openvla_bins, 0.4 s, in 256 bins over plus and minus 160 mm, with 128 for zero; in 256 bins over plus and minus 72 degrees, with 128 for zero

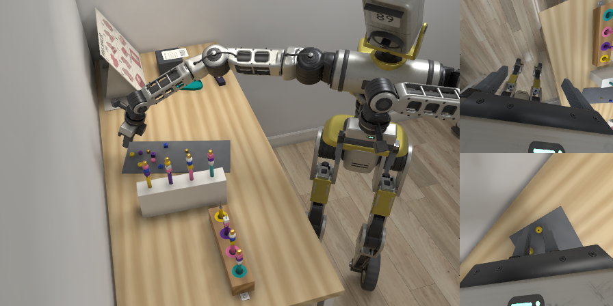R -367 -42 1553, -33 59 73, 32 -66 68, 24. L 333 25 1082, 2 72 69, -96 -18 21, 110. Base. Camera 1113, -2 -72 -69

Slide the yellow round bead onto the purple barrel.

127 137 138 127 128 129 56 128 128 128 128 128 128 255 128 128 128
